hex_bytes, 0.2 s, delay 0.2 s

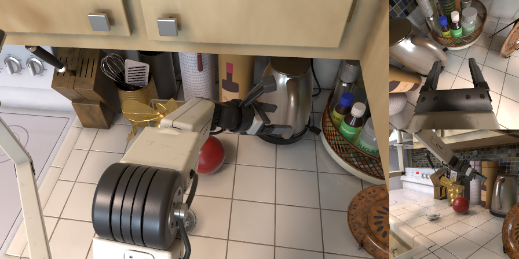R 144 573 501, 84 45 29, 32 0 -95, 56. Camera 1740, -6 77 64, 100 7 0

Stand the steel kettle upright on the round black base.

81F8307C080F7FB7E22C4
